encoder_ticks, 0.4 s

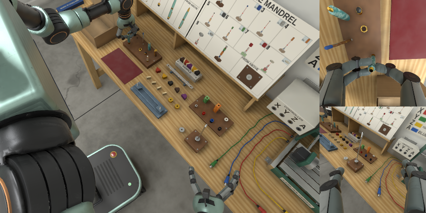R joints -41 58 102 -14 25 119, 408 -351 194, 75 55 -36, 66 -65 39, 126, tips 0 -75 146, 12 74 147, -12 74 147. L joints 17 23 70 20 -85 -6, 506 425 71, 5 5 -100, -100 -3 -5, 5, tips 0 12 129, 12 -10 130, -12 -10 131. Torso joints 931. Base. Camera 170 -336 927, 27 35 -90, 84 -54 4
1581,2706,3207,1884,2328,3403,126,0,-75,146,12,74,147,-12,74,147,2236,2307,2841,2271,1086,1979,5,0,12,129,12,-10,130,-12,-10,131,931,0,0,2048

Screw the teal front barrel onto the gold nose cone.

1581,2706,3208,1884,2328,3402,126,0,-75,146,12,74,147,-12,74,147,2245,2288,2836,2221,1072,2580,0,0,9,128,12,-8,130,-12,-7,129,931,0,0,2048
